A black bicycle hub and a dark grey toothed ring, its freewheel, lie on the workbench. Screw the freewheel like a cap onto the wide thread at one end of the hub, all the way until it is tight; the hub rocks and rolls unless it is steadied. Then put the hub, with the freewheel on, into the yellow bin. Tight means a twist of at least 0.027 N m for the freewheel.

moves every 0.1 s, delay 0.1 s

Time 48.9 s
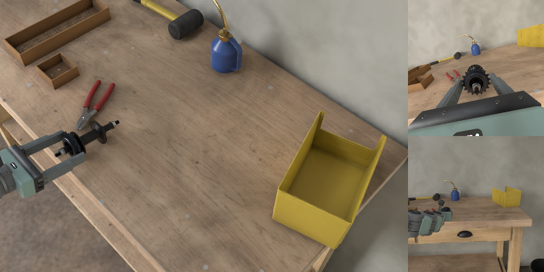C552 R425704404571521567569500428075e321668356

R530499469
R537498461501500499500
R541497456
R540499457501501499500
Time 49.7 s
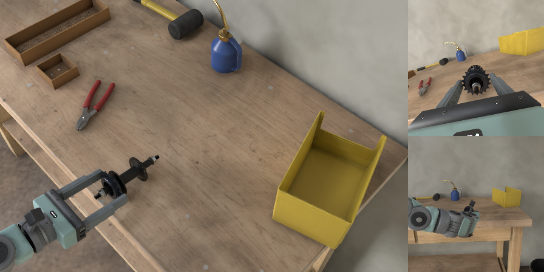C552 R453704375571517569570501428075e351669336

R538498459500500499500
R533499464500500499500
R515499484
R492500509499500501500
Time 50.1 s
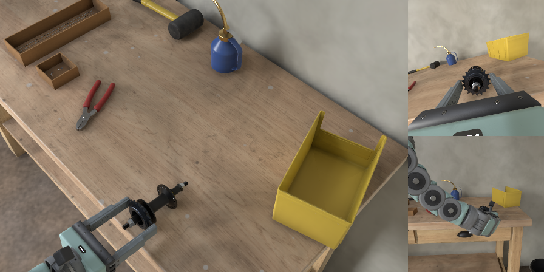C552 R469703358571514569569500428075e372664322

R471502531499500502500
R462501540e451514530
R459500544500500501500e449511530
R458501545500499501500e451508530
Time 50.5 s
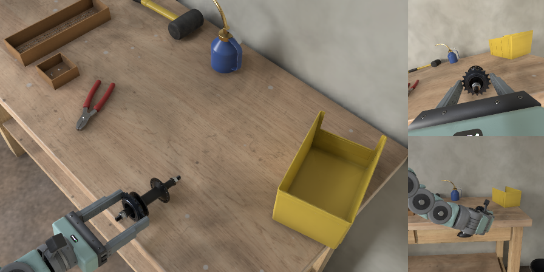C552 R461703366572518568569500427075e360667330

R459500544499499501500e454506529
R459500544e456503528
R459500544500499501500e458500527
R460500543500499501500e460498527
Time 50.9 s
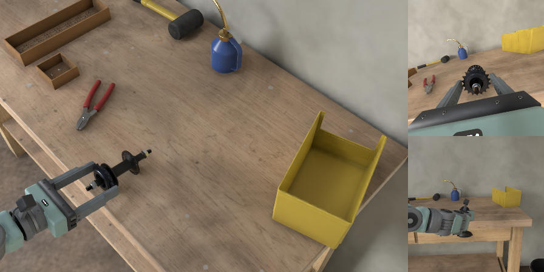C552 R444703384571520567569500427075e340669342

R464499539499499501500e464497524
R473499529e473497518
R495499506
R518499482501499499500
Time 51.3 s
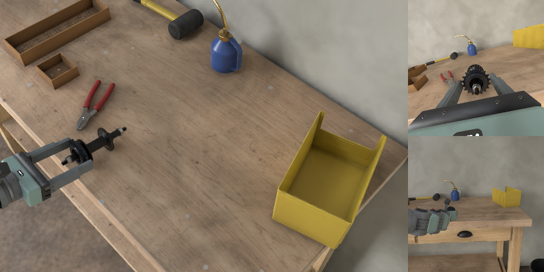C552 R429703400571523567569500427075e324668352

R535499464501500499500
R540499458501501499500
R541499456501501498500
R540499456501501498500
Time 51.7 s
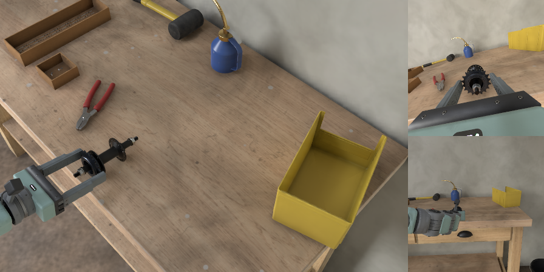C552 R440704389570520568570500428075e337669344

R540499456501501499500
R539498458501500499500
R540499457501501499500
R539499459501501499500
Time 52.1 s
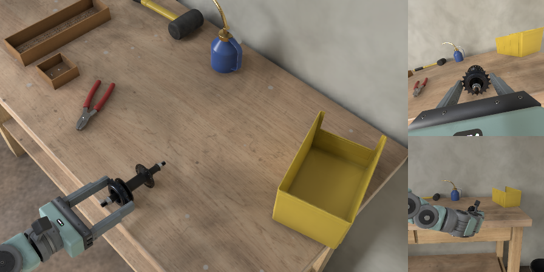C552 R457703371571516569570500428075e356668332

R531499467
R518499481
R493501507
R473501528499500500500
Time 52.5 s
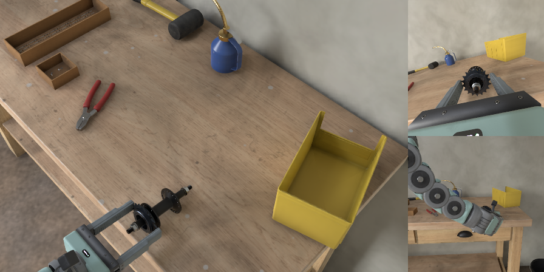C552 R471703357571515568569500428075e373663322

R460501542499500501500e450515530
R459500544
R458500545500499501500
R459500543
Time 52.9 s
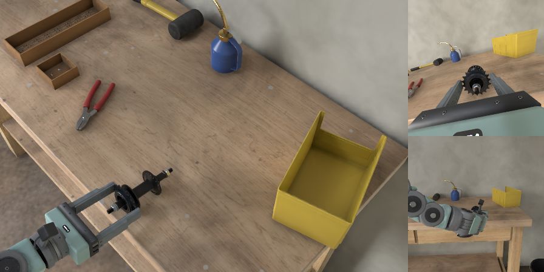C552 R457703371571518568569499427075e354668333

R460500543500499501500
R460500543499499501500
R460500544499499501500e460498525
R461500543500499501500e462497523
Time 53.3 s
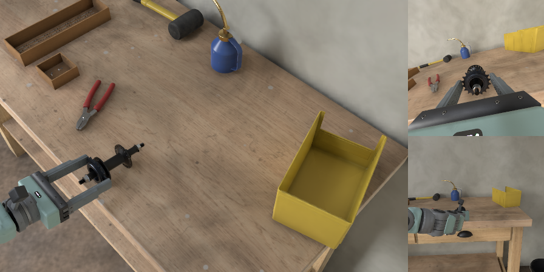C552 R440703389571521567568499427075e335669345

R468500533500499501500
R477500524500499501500
R489500512
hold
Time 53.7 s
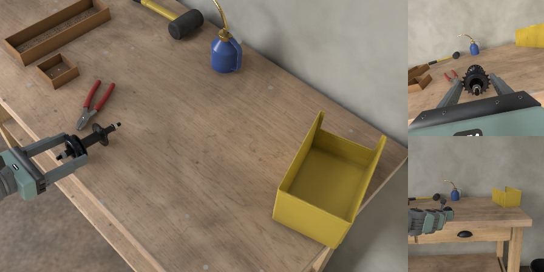C552 R426703403571523567569500427075e321668353

hold
hold
hold
hold
